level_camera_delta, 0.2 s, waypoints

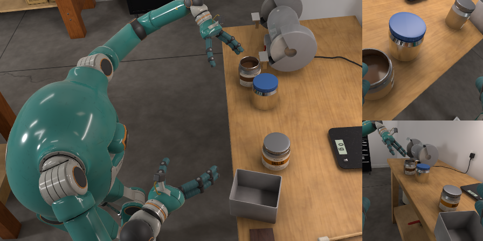R -82 806 582, 49 17 86, 87 -18 -46, 126, tips 0 -75 146, 12 74 147, -12 74 147. L 55 886 1133, 43 64 -63, -70 -20 -69, 126, tips 0 75 145, 12 -74 147, -12 -74 147. Camera 1047, -9 73 68, 99 13 0

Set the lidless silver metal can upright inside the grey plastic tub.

R500500500 L529518506522458511500
